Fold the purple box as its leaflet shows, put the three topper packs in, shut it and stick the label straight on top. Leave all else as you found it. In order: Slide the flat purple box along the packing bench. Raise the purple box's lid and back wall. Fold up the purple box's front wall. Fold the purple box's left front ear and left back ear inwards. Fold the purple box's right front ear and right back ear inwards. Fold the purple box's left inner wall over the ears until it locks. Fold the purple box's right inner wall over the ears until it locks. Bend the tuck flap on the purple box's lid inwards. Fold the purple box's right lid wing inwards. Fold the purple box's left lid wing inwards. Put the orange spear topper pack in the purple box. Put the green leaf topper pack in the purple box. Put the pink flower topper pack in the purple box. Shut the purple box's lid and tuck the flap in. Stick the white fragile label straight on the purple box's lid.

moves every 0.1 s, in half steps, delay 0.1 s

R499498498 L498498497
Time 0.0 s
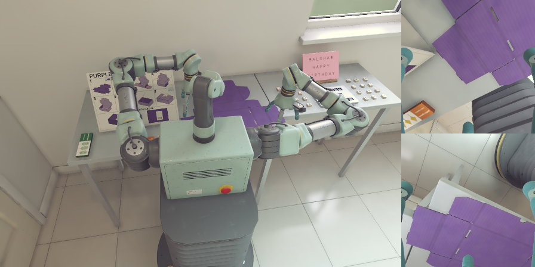C546 R590700465500600500401500490142t500418647i571541647m429541647e639664421 L486694488500600500599500510142t500582647i571459647m429459647e420633464

B499497500
B495489501
B489478503
B484467504
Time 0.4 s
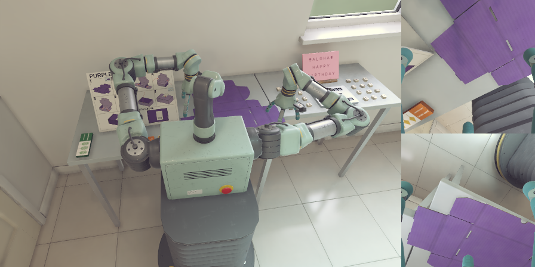C546 R592700465500600500401500489142t500418647i571541647m429541647e643664420 L489695487500600499599500511142t500582647i571459647m429459647e424633462

B479457505
B475448506
B472442507
R501498497 B470438507
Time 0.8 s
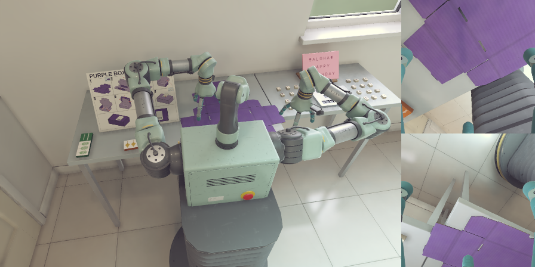C546 R612700458500600500401500488142t500418647i571541647m429541647e663664415 L508694479500600500599500512142t500582647i571459647m429459647e443633454

L500498500 B469436508
B470436508
B471438507
B473443506
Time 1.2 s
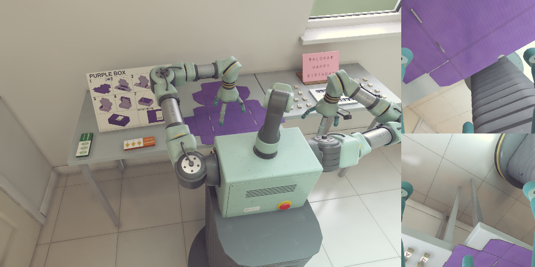C546 R638700451500600500401500486142t500418647i571541647m429541647e688664409 L533694470500600500599500514142t500582647i571459647m429459647e468633443

B475449506
B480458505
B484468504
B490479503
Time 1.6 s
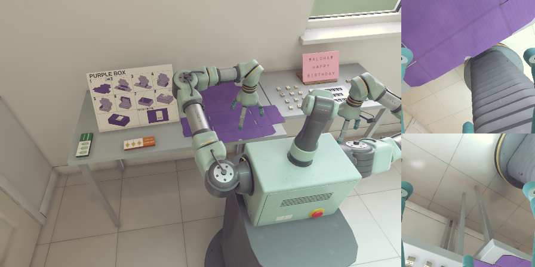C546 R655700446500600500401500484142t500418647i571541647m429541647e706664406 L551694463500600500599500516142t500582647i571459647m429459647e485633436

B495490501
hold
hold
hold
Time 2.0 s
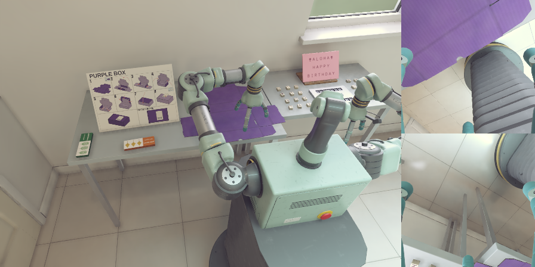C546 R657700446500600500401500484142t500418647i571541647m429541647e709664405 L552695463500600500599500516142t500582647i571459647m429459647e487633435

hold
hold
R501502497 L501500497
R496512498e497518507 L496512498e501518502
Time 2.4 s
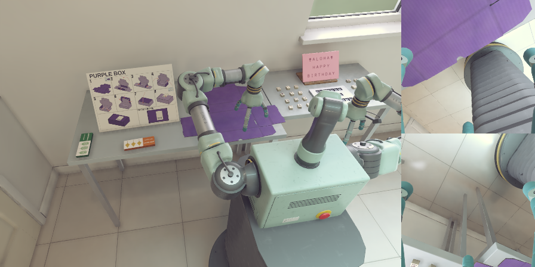C546 R657700446500600500401500484142t500418647i571541647m429541647e709664405 L553694463500600500599500516142t500582647i571459647m429459647e488633435

R494528499e497534507 L494532499e501534502
R496548498e499550503 L496550498e501552502
R499560498e500558500 L499562498e502562503
R501560497e502556499 L501560497e502560503
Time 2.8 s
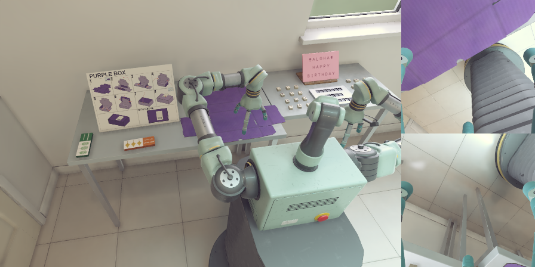C546 R657707446500600500401500484142t500418647i571541647m429541647e709670405 L552702463500600500599500516142t500582647i571459647m429459647e487640436

R500552496e500554500 L500552496e504554502
R498546497e499552503 L498546497e503552501
R498544497e498554504 L498544497e503552501
R499536498e497552507 L496538498e502546499
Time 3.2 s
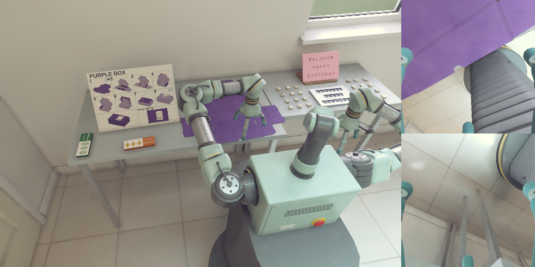C546 R657717446500600500401500484142t500418647i571541647m429541647e709679404 L552711463500600500599500516142t500582647i571459647m429459647e487649436

R499520498 Le504530500
L499506498
hold
hold
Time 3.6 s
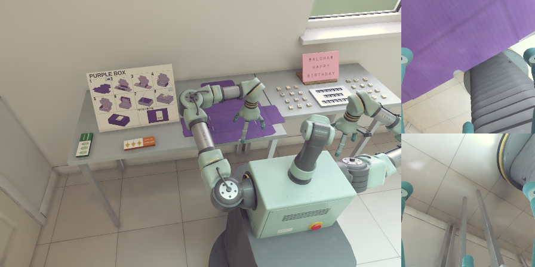C546 R657719446500600500401500484142t500418647i571541647m429541647e709684405 L552714463500600500599500516142t500582647i571459647m429459647e488653435

hold
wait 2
R496498500500498500500
R491496504500494504500
R482494512501486509500e493498514
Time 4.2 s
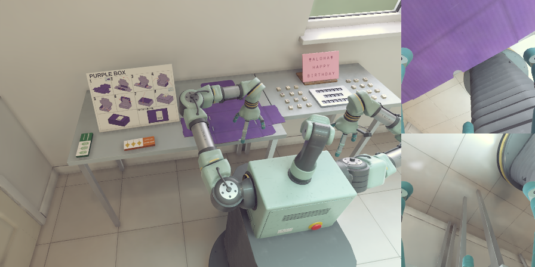C546 R657720446500600500401500483142t500418647i571541647m429541647e709684406 L552714463500600500599500516142t500582647i571459647m429459647e488653435

R470490520501478513500e491494520
R459484529502470518500e490490525
R446478535504464524500e486488533
R438470540506458527500e483484537
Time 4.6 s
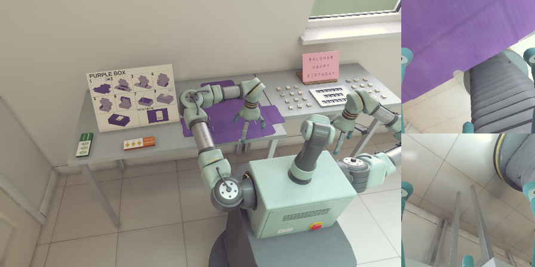C546 R652718450492600500405492471142t500418647i571541647m429541647e707682409 L552714463500600500599500516142t500582647i571459647m429459647e488653435

R429462546508456531500e483480540
R424454549512454533500e478472540 Le500500500
R422446548516456535500e479466537 Le503500501
R422438548517458534500e478462536
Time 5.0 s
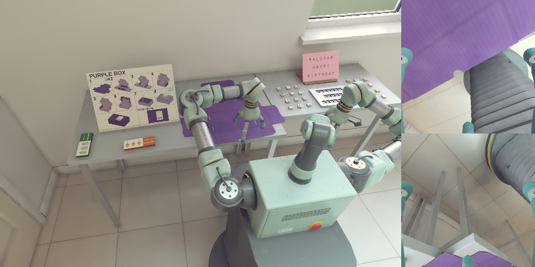C546 R638711459472596500421477444142t500418647i571541647m429541647e704678416 L552714463500600500599500516142t500582647i571459647m429459647e488653435

R425430546517462534500e477458534
R429428546519466533500e480452527
R436430541520472530500e481452522
R446432538519478526500e483458518
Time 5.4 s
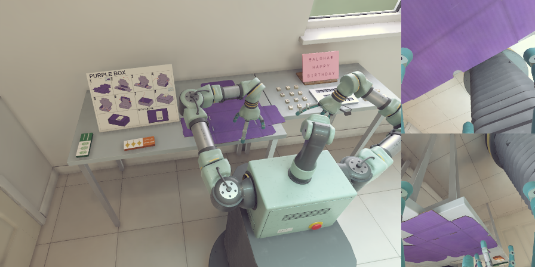C546 R627701466456590501438470428142t500418647i571541647m429541647e700670420 L552714463500600500599500516142t500582647i571459647m429459647e488652435

R456438531517484522500e485464514
R468450523514488517500e488470510
R476462515510492512500e493478504
R485478507507496507500
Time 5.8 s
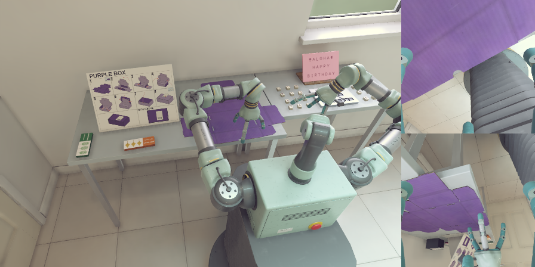C546 R619691472444583505450471419142t500418647i571541647m429541647e698664422 L552714463500600500599500516142t500582647i571459647m429459647e488652435

R494488502
hold
hold
hold
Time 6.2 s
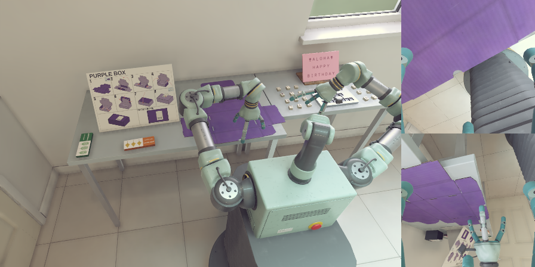C546 R618689473443582506451471418142t500418647i571541647m429541647e698664422 L552714463500600500599500516142t500582647i571459647m429459647e488652435

hold
hold
R498496497
R497496495
hold
hold
R498496497
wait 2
R479496526494510476500t500507500i494496500m506496500 L464498528501476494500t500492500i493504500m507504500
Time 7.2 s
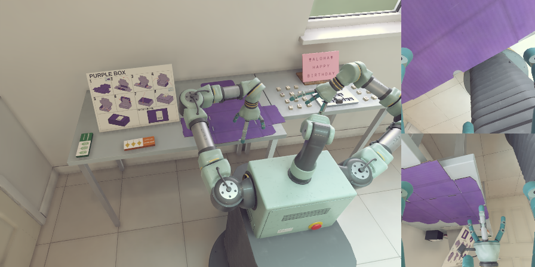C546 R618689473443582506450471418142t500418647i571541647m429541647e698664422 L552714463500600500599500516142t500582647i571459647m429459647e488652435

R460496552485520450500t500512500i490494500m510494500 L429498560503454491500t500488500i489506500m511506500
R440496577480526429500t500511500i490494500m510494500 L399498587505434485500t500489500i490506500m510506500
R433498584478530429500t500509499i491495499m509495499 L389500593506430484500t500491500i496502500m504502500
R436500589482534450500t500506500i491495500m509495500 L392498591508426483500t500497502i492504502m508504502
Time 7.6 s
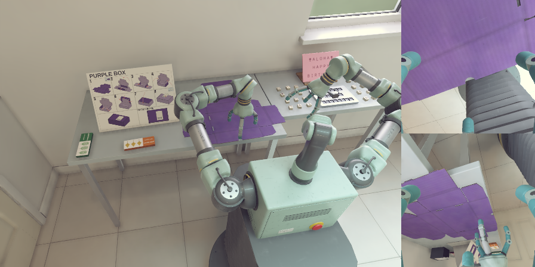C546 R612690481467594503436480426124t500430647i561535647m439535647e679651438 L542714473505600502591495541124t500570647i561465647m439465647e478656432

R439504594485540476500t500505500i491495500m509495500 L396494589509424485500t500504500i498501500m502501500
R440510603489546502500t500506500i496498500m504498500 L399494587509422485500t500501499i498501499m502501499
R436516608490550518500t500507500i496498500m504498500 L400496589510422486500t500499499
R434520612493552526500t500499500i496498500m504498500 L398496590512420485500i498502500m502502500
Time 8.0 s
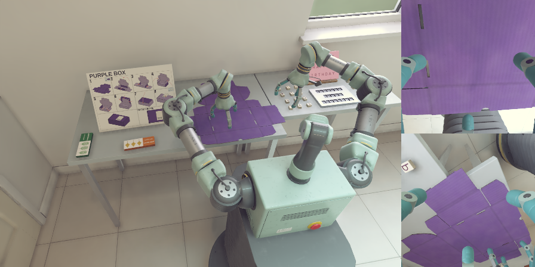C546 R602691498480598499418483445106t500437647i552530647m448530647e659648449 L524714489512599510564484575119t500570647i557467647m443467647e470660429

R431524611493554530500t500508501i483490499m517490499 L399498587515418486500t500485501i482510501m518510501
R432530608493558533500t500502500i499500500m501500500 L404496584516416487500t500498500i501500500m499500500
R435536606492560536500t500506500i496498500m504498500 L410494578516416487500i504498499m496498499
R439544601490564540500t500500499i508504500m492504500 L416494573517416489500
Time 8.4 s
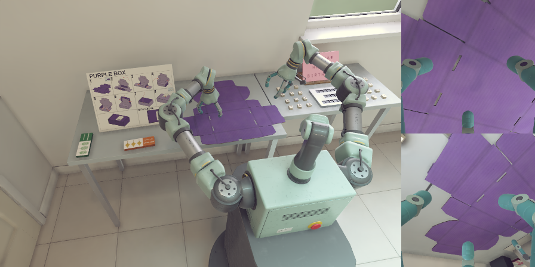C546 R590695517464593502409466475090t500442647i544525647m456525647e645656456 L507714504512596524520474595103t500562648i550471648m450471648e467664428

R443554596489566543500 L420494571517416489500
R451564582489568545500 L428494566520416490500
R460568564491566544500t500499500 L434494560521418491500
R479550537493548533500i501501500m499501500 L443492551522418493500
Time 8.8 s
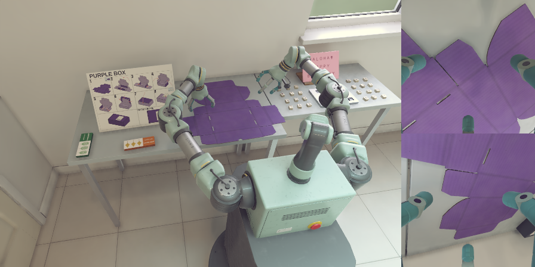C546 R580705534446583513418445511098t500443646i550528647m450528647e638669460 L493713517504593537472466590117t500566647i558467646m442467646e468666429

L452492543521416496500
L460492538521416496500
R501496497 L467494531522420498500
L477494520516444499500
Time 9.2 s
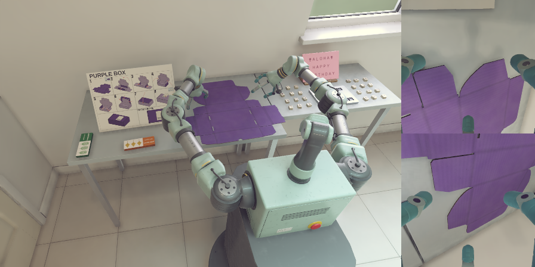C546 R578710538440577521427436525100t500442647i550529647m450529647e640673460 L485712526486588545433458561117t500566647i558467646m442467646e472667432

L491496508509470499500
hold
L501496497
hold
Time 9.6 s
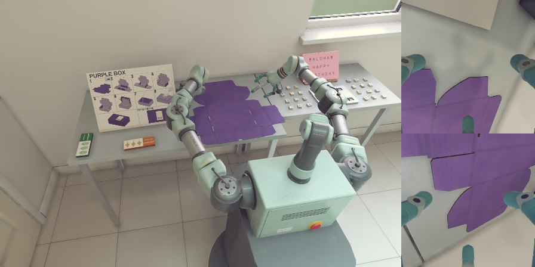C546 R578710538440577521427436525100t500442647i550529647m450529647e640673460 L482712528478586546422456545117t500566647i558467646m442467646e474667433

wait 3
R501498494 L501496494
hold
hold
L500496496
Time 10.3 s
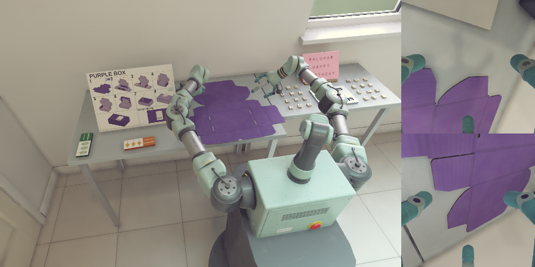C546 R578710538440577521427436525100t500442647i550529647m450529647e640673460 L482712527478586546423456545117t500566647i558467646m442467646e474667432

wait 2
R500522493 L502522496
R500546488 L506544494
R497558485 L509560492
R495550482 L511550488
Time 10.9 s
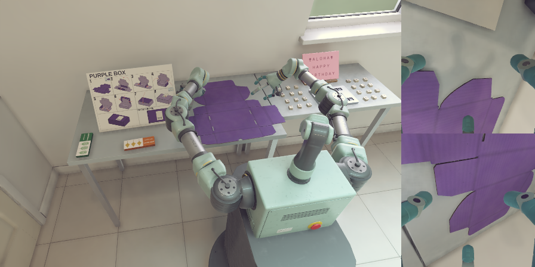C546 R578716537440577521427436525100t500442647i550529647m450529647e642677460 L483717527478586546423456545117t500566647i558467646m442467646e473670432

R488528470 L521530477e493530500
R485512455 L529512464500502500500e486514493
R489504443500494500500 L531502452501512494500e461516477
R496504436500490500500 L527500442502522489500i502496500e443514463
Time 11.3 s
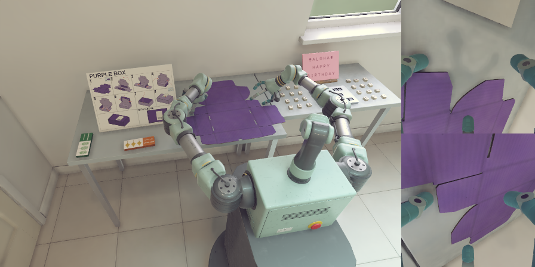C546 R576719531440577521427436525098t500445647i550529647m450529647e648680458 L487721523479586547424455546114t500566647i556471647m442467646e470673431

R505502435500484500500t500497500 L518498436502530482500i503494500
R506502432500482500500t500496500 L517498434502534482500i503494500
R509500432498482501500t500494500 L516498433501536480500i505493500
R509500432498482501500t500493500 L519498433500536481500i506492499
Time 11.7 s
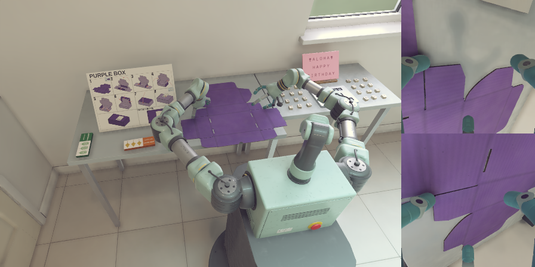C546 R577719519438577515425436516098t500445647i550529647m450529647e657681456 L491720511498586551430463561114t500566647i554469647m442467646e457675422

R510500431498482501500t500493500 L516500433499536479500i506493499
R509502430498482501500t500493500 L519500433497536481500i507492498
R510502431498482501500t500493500 L517502434494536480500
R508502435498484501500 L516502437494534483500i508493498
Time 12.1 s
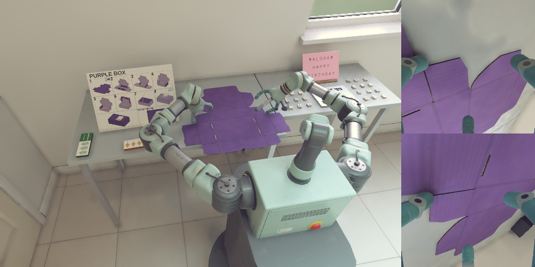C546 R579719508437577508424436509099t500444647i550529647m450529647e664682453 L494720500518586547441471575115t500566647i555467647m442467646e449678413

R507502452498488501500t500493500 L511502455494524487500i508493498
L507502474
Rt500492500 Li509494498
Rt500492499
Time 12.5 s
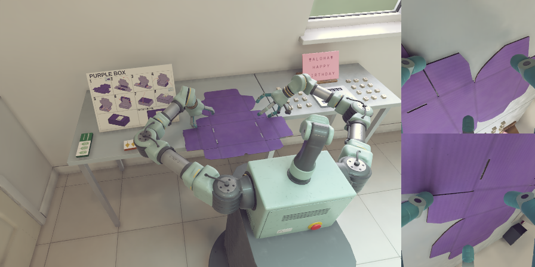C546 R579719503436577506423436506099t500443647i550529647m450529647e667682451 L496720496524587544446475580116t500566647i556466647m442467646e446679410

R501504497 Li509495498
R502500499 L501498497
R508484512499498503500 L504470495500500496500
R515468526501496509500 L511442488500498493500i509496498
R518462536505492518500t500493500 L539440468500496481500i505499499
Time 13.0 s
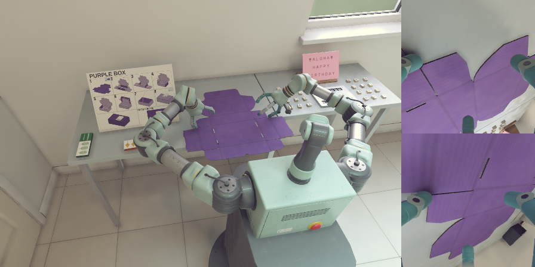C546 R580718505435576505424435505103t500437646i550529647m450529647e667682451 L496717496526586543445476580122t500566647i563462645m442467646e446678410

R517468534509488528500t500502500 L571460440500494471500i496504501
R517482530510484534500t500505501 L595486419500492464500i494504502
R516486528512484537500t500506501 L603496412501492461500i494504502
R516490528513482539500t500504500 L604500414500492460500
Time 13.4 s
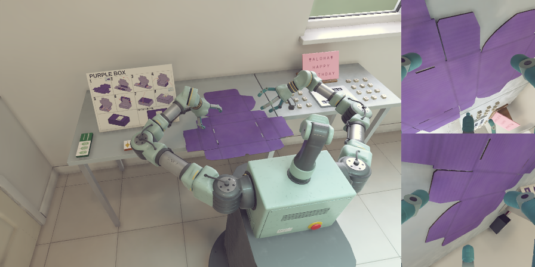C546 R583713511423563503437423496101t500440647i550529647m450529647e667686451 L510712485539580545439486578118t500567647i559465646m442467646e443681406

R515490526513484539500t500502500 L604500414499492458500i498501500
R515490526512482537500 L604500414497492459500
R515490526512482537500 L604500414498492461500
R515490526511482536500 L599504417499492462500
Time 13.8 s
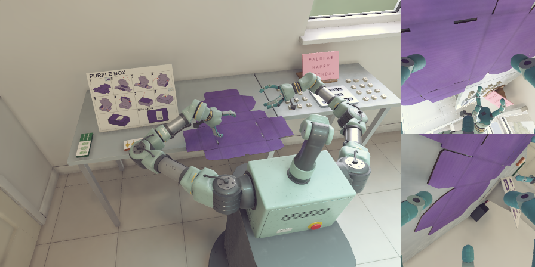C546 R585711516409542497459411483100t500442647i550529647m450529647e664692452 L530712469556568548433503574117t500567647i557467647m442467646e441690403

R514492525511484536500 L590512425500492464500e509554496
R508492516507490526500 L562526448e506550494
R504494507 L534538471499498487500
L510546489
